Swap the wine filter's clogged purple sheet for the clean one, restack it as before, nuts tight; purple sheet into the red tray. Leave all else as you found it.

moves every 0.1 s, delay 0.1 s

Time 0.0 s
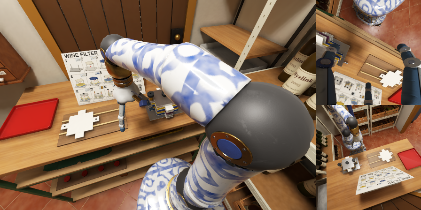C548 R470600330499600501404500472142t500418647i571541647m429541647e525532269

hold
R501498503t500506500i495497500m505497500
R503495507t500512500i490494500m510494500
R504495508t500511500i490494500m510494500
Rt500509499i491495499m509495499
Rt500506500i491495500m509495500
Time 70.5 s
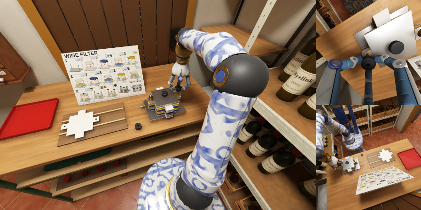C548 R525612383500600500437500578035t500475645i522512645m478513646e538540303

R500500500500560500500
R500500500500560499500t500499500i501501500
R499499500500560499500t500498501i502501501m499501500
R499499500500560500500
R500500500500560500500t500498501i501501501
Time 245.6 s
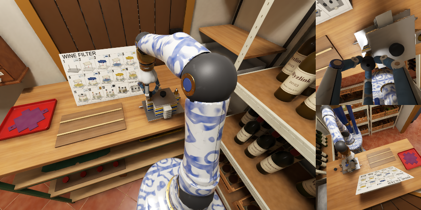C548 R486612370500600500593500462032t500476646i520513646m479512646e521537298

R499501500500440500500t500497500i502499500m499501500
R500500500500440500500t500496500i503501500m497502500
R500500500500440501500
R500500500499440501500t500499500m498502499
R501500500499441500500t500499500i502501500m499501500e508501504
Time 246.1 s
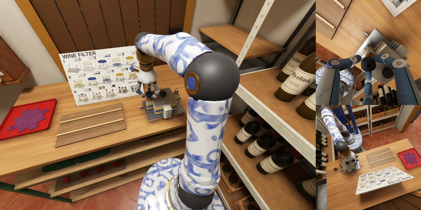C548 R486612370500600500577500564039t500472646i524513646m476514646e523537298

R500499500500440500500i502501500m499501500
R501499500500440501500t500499501m499501501
R500500499500440500500i501501500
R501500500499441500500t500499500
R500500500499440500500e509503506
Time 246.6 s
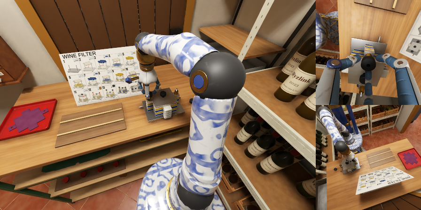C548 R486612370500600500481500598043t500471647i526514646m475515646e527538300

R501500501499440500500
R500500500500440500500
R500499500500441501500
R500499500499440501500
R501500501499440500500e512505508
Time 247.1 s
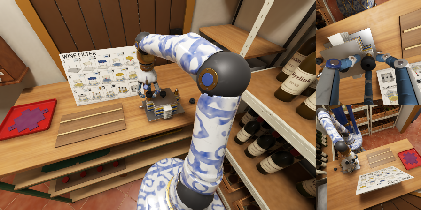C548 R486612370500600500405500530043t500470646i526515646m475515647e531539303

R500500500500441500500
R500500500500440500500
R500500500500440500500
R500500501500441500500e516508512
R500500500499440500500
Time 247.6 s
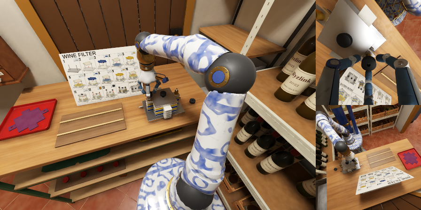C548 R486612370500600500428500431043t500470646i526515646m475515647e538542307

R500500500499440500500t500502500i498499500m502498500
R499500500500440500500t500504500i496498500m504497500
R500499500500441501500i496498500
R500500500499440501500t500504500i496498500m504498500
R500500500499444500500i496498499m504498499
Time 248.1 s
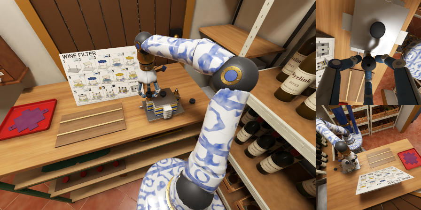C548 R486612370500600500527500404035t500474646i522513646m478513647e546548315

R500500500500464500500t500512495i484491492m517491492
Rt500521490i473484483m528484483
R500500500500498500500t500521489i472484482m529484481
Rt500515493i479487488m523488487
R500499500500504500500i479488488
